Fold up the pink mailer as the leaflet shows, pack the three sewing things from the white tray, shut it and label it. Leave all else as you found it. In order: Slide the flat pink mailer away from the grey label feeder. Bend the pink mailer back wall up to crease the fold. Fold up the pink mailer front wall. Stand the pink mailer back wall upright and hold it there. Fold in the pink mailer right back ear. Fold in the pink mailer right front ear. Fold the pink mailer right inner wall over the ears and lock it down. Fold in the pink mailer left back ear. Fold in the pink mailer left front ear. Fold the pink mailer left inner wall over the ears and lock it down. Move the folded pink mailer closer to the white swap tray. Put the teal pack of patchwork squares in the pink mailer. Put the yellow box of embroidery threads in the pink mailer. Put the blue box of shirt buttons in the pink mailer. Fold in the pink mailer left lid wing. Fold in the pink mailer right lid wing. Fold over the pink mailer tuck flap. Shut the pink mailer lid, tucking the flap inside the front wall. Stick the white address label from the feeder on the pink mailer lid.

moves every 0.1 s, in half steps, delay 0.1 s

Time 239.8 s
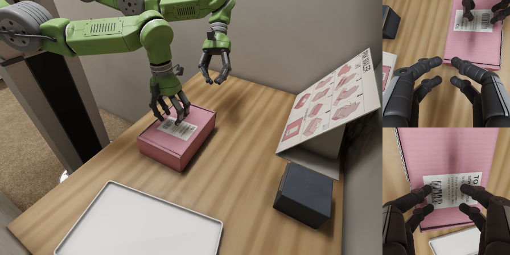C543 R488600374511599493586487450044t518470647i518530646m482530647r482470647e404535381 L523582406494580441409520537013t518515647i518485646m482485647r482515647e451536459

R500518497 L503496512
R496518499503500502500
R496516499
R496512499
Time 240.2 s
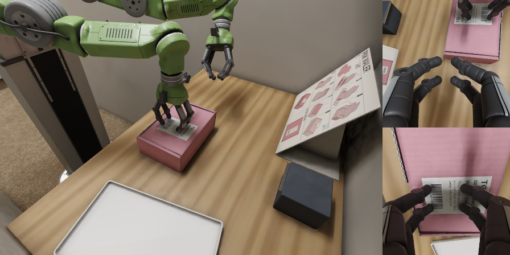C543 R489604374500600500587500450044t518470647i518530646m482530647r482470647e412532379 L526581410494580441409520537013t518515647i518485646m482485647r482515647e453535460

L497498500
R496506499i500500501
R496496499m500501501
R502488497
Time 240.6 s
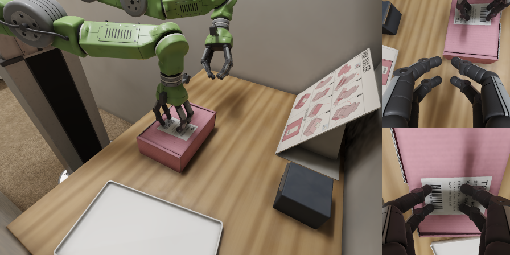C543 R489605374500600500587500450044t518470647i518530646m482529646r482470647e413532379 L525581411494580441409520537013t518515647i518485646m482485647r482515647e453535460

R515482489
R524486483
R527498483
R519512487
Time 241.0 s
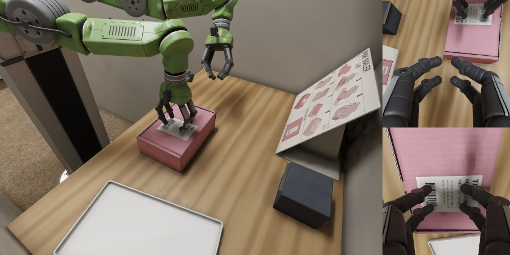C543 R492602372500600500587501450044t518470647i518530647m482531647r482470647e416530378 L526581411494580441409520537013t518515647i518485646m482485647r482515647e453535460

R509520491
R500520497
Ri500502500
R493506503
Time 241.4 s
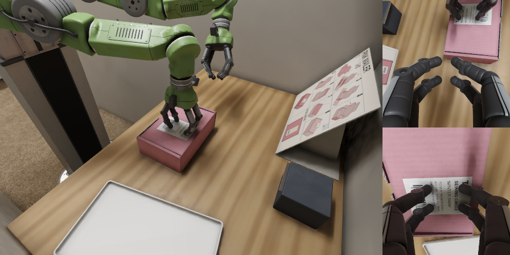C543 R496604370500600500587500450041t518470647i518527646m482528646r482470647e420529377 L525581411494580441409520537013t518515647i518485646m482485647r482515647e453535460

R494496501i500504501m500503501
R496490499
Ri500501501
hold
